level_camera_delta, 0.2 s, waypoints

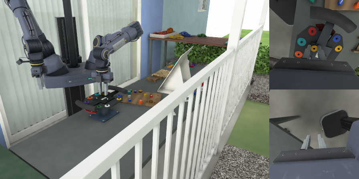R -523 438 1083, 0 100 0, -20 0 98, 27. L -176 473 1074, -1 100 0, 94 1 -34, 23. Base. Camera 597, 0 39 92, 100 0 0

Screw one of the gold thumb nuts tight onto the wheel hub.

R500500500500500500500 L499498500500515499477 B500500500
